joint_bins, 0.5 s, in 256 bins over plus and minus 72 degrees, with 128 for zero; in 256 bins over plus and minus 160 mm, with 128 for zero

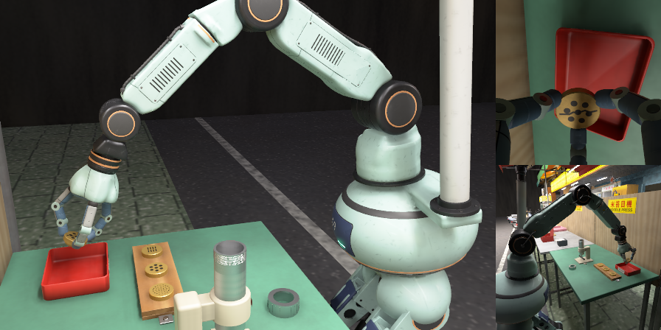R joints -13 42 84 -4 23 -153, 639 151 93, 39 9 -92, -91 22 -36, 38, tips 0 -27 145, 23 13 145, -23 13 145. Torso joints 262. Base. Camera 371 971 498, -8 -95 -30, -100 8 1

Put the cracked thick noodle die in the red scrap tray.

128 139 105 131 157 120 41 128 128 128 128 128 128 128 128 128 128 128 128 128
